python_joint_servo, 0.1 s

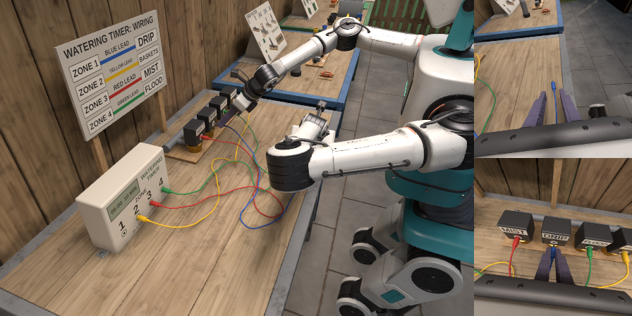R joints 97 7 -118 64 -109 48 68, 707 -34 83, 62 5 -78, 8 -100 0, 12. L joints 82 34 -105 119 -118 32 17, 377 -71 54, 13 -69 -71, -98 -19 0, 34. Torso joints 354. Base. Camera 187 876 691, 36 -72 -59, -89 -45 -1
right.servo_j([1.688, 0.119, -2.052, 1.118, -1.906, 0.836, 1.189])
right.gripper.move(0.012)
left.servo_j([1.423, 0.588, -1.836, 2.079, -2.067, 0.565, 0.292])
left.gripper.move(0.034)
torso.move(0.354)
base.move(0.000, 0.000, 0.000)

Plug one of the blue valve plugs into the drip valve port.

right.servo_j([1.666, 0.093, -2.041, 1.040, -1.881, 0.824, 1.131])
right.gripper.move(0.000)
left.servo_j([1.423, 0.587, -1.836, 2.078, -2.066, 0.564, 0.290])
